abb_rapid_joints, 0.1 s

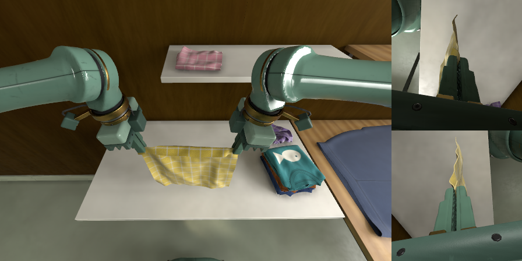R joints 100 40 -87 125 125 -102 28, 377 -106 1055, 4 14 -99, -100 0 -4, 3. L joints 95 47 -82 127 125 -107 24, 382 144 1053, 6 -14 -99, 100 0 6, 2. Torso joints 348. Base. Head 0 48. Camera 141 0 1383, 67 0 -74, 0 -100 0
T_ROB_R: MoveAbsJ [99.6,39.8,-86.9,125.5,125.1,-102.4,27.5], vmax, fine, tool0;
T_ROB_R: g_MoveTo 2.5;
T_ROB_L: MoveAbsJ [95.1,47.0,-82.0,127.5,125.5,-106.5,24.1], vmax, fine, tool0;
T_ROB_L: g_MoveTo 2.5;
Set_torso [348.4];
Set_base [0.0,0.0,0.0];
Set_head [0.1,47.9];

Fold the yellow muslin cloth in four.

T_ROB_R: MoveAbsJ [99.6,39.8,-86.9,125.5,125.2,-102.4,27.5], vmax, fine, tool0;
T_ROB_R: g_MoveTo 0.0;
T_ROB_L: g_MoveTo 0.0;
Set_base [0.2,-0.2,0.0];
